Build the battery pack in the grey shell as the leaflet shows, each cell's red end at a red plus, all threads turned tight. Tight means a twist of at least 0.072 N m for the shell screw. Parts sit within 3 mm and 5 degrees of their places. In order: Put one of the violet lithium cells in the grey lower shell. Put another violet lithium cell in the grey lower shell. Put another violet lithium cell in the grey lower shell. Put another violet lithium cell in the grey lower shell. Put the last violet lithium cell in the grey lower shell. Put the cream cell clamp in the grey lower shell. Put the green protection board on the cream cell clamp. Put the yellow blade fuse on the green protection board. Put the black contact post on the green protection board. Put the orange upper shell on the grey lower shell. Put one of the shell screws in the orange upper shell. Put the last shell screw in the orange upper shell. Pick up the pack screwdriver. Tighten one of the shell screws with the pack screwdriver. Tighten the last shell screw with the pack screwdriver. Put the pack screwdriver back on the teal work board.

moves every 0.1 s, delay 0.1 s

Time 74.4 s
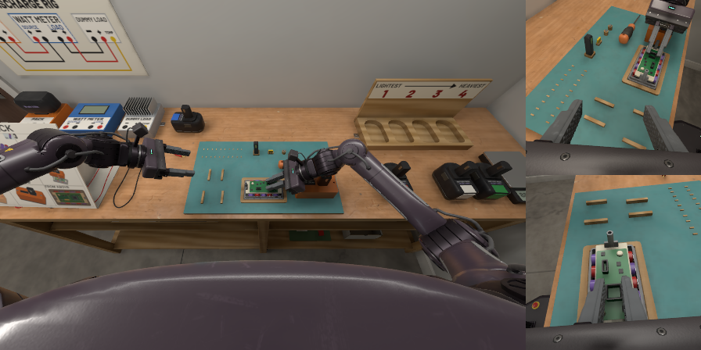C559 R504648327421562500500500600019e598601265 L444622333574561527534500406073e370551245 E500558

hold
hold
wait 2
R501491499
R501483501500500500489
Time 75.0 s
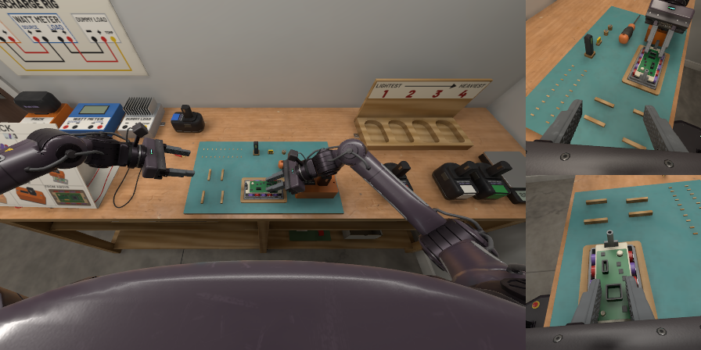C559 R504648327421562500500500600029e598600265 L444622333574561527534500406073e370551245 E500558

R502484513500500499500
R504491527500500497500e494486527
R505499540500500497500e490478537
R506505549500500497500e483475541
